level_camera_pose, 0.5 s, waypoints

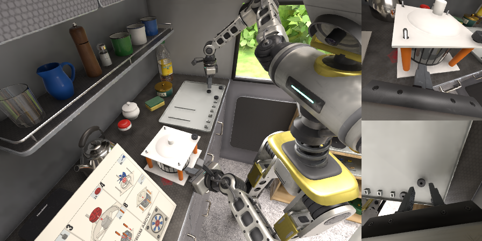R 121 570 951, 0 100 0, -3 0 100, 36. L -17 611 401, -61 50 61, 71 1 70, 0. Base. Camera 1491, -5 66 75, 100 8 0
R530642488500600500497500600036 L496653350439550561571501570000 B500500500

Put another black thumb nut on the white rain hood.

R530648487500600500497500600036 L496656350440554560571500571000
